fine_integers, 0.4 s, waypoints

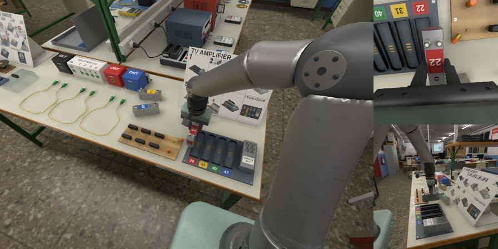R 396 273 99, 0 1 -100, 3 100 1, 31. Camera 2 174 676, 56 19 -81, 33 -94 0
39570,27292,9851,443,31412,98,3148

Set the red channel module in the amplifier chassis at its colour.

37779,24945,7792,103,31390,118,2142
